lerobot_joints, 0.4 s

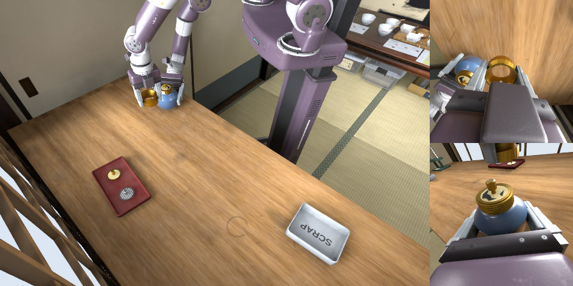R joints 0 70 64 31 -74 -69 -164, 483 11 29, 34 90 -28, 93 -36 -1, 93. L joints -11 55 22 65 0 39 119, 544 97 109, 0 -1 -100, 95 31 0, 59. Torso joints 783. Camera 489 857 694, -17 -64 -75, -97 22 2
{"right_j1.pos": 0.1, "right_j2.pos": 70.2, "right_j3.pos": 63.6, "right_j4.pos": 31.1, "right_j5.pos": -74.0, "right_j6.pos": -69.0, "right_j7.pos": -164.2, "right_grip.pos": 98, "left_j1.pos": -10.7, "left_j2.pos": 54.7, "left_j3.pos": 21.6, "left_j4.pos": 64.6, "left_j5.pos": 0.5, "left_j6.pos": 39.1, "left_j7.pos": 118.6, "left_grip.pos": 63, "t1.pos": 782.8}

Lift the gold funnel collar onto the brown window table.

{"right_j1.pos": 0.0, "right_j2.pos": 70.2, "right_j3.pos": 63.6, "right_j4.pos": 31.0, "right_j5.pos": -73.9, "right_j6.pos": -68.9, "right_j7.pos": -164.3, "right_grip.pos": 88, "left_j1.pos": -9.4, "left_j2.pos": 67.3, "left_j3.pos": 20.7, "left_j4.pos": 55.8, "left_j5.pos": 0.2, "left_j6.pos": 35.7, "left_j7.pos": 113.2, "left_grip.pos": 53, "t1.pos": 782.9}
